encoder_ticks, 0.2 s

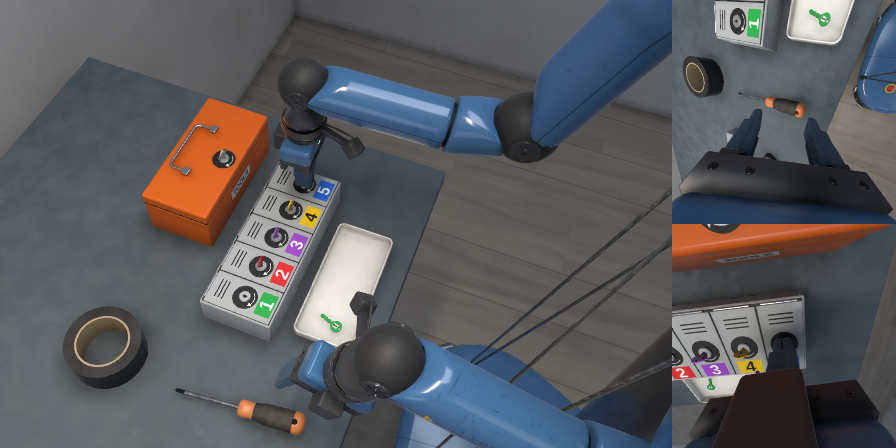R joints -2 13 83 0 -96 4, 518 -197 78, 0 0 -100, -3 -100 0, 1. L joints -7 -20 124 0 -79 92, 398 175 132, 42 -6 -90, -90 7 -43, 60. Torso joints 783. Camera 303 460 992, 13 -53 -84, -96 -27 3
2021,2196,2998,2050,951,2093,1,1965,1815,3463,2049,1153,3100,60,783

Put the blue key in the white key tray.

2022,2195,3006,2050,945,2178,0,1964,1814,3464,2048,1153,3101,60,783
